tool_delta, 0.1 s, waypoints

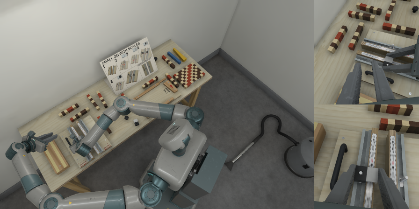R -504 1415 482, -42 77 49, 78 3 62, 46. L -601 1250 449, 26 76 59, 92 0 -40, 22. Base. Camera 1472, 2 88 47, 100 -2 0

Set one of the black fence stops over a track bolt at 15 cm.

R498500503500500500490 L501500500500500499500 B500501500
